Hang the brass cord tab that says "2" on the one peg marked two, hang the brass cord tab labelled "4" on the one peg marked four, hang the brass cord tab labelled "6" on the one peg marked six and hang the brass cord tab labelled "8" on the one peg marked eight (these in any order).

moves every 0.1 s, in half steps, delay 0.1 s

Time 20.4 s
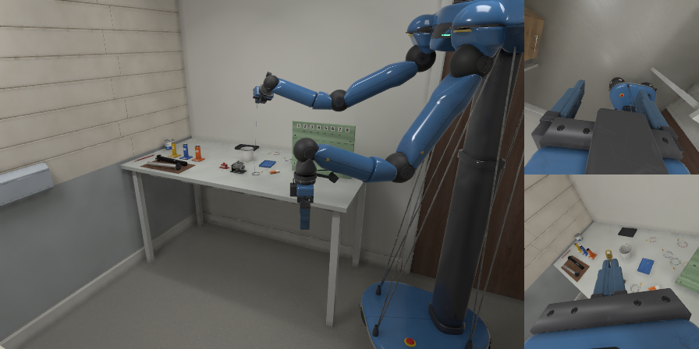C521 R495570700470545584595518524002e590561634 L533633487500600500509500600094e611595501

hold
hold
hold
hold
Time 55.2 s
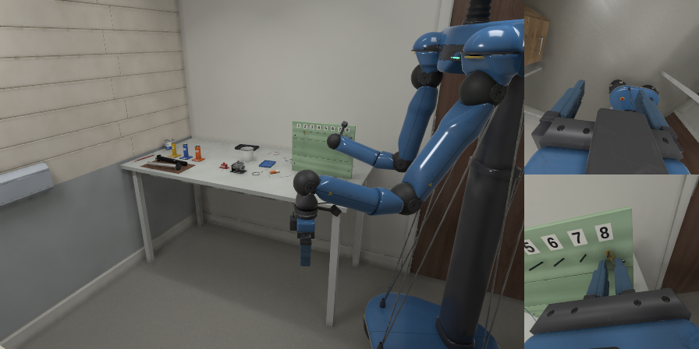C521 R615624692545523586589500454016e655624600 L532650465500600500510500600094e608611478

hold
hold
hold
hold
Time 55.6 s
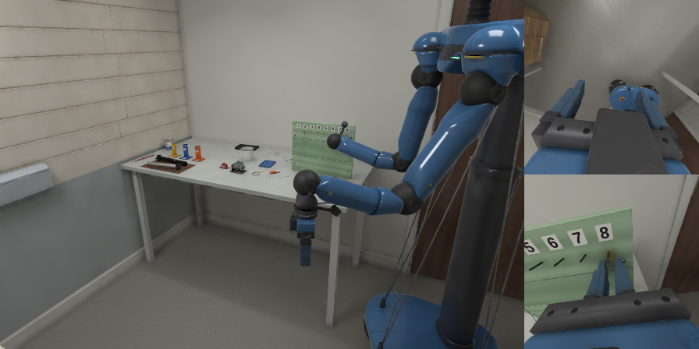C521 R615624692545523586589500454016e655624600 L532650465500600500510500600094e608611478

hold
hold
R497500494501502504500
R494500487501504510500
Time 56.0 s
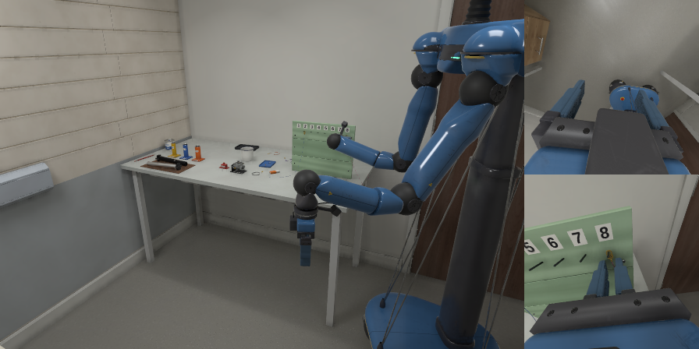C521 R615624692545523586588500453016e655624600 L532650465500600500510500600094e608611478

R488502472503508522500
R480506461505516536500
R479516465509526549500
R482524474513532559500
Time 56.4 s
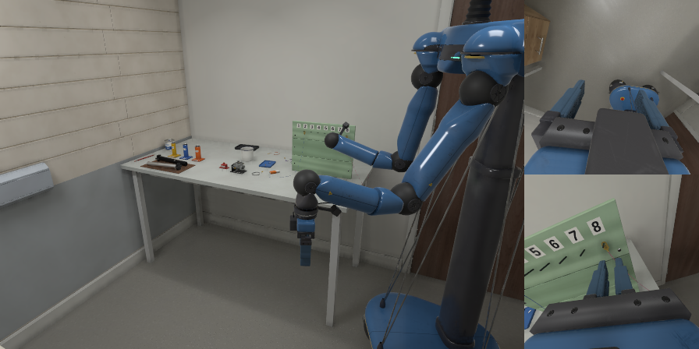C521 R611626685548530583582520446016e654624600 L532650465500600500510500600094e608611478

R484528486515536562500
R487530496516540564500
R488530502516542564500
R485530506517544562500
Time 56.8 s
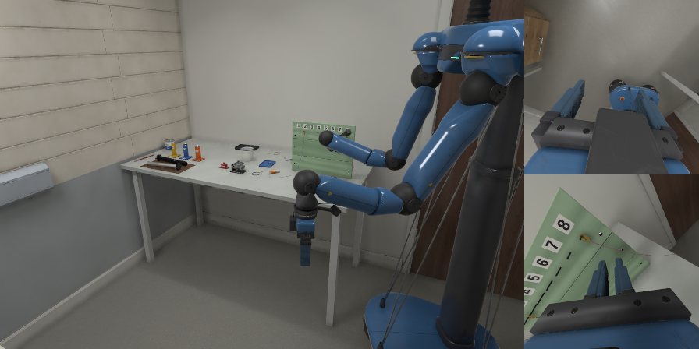C521 R608632683552544573544559432016e647622603 L532650465500600500510500600094e608611478

R483530507517546560500
R481530507515544558500
R479526507514542555500
R481522509511540547500
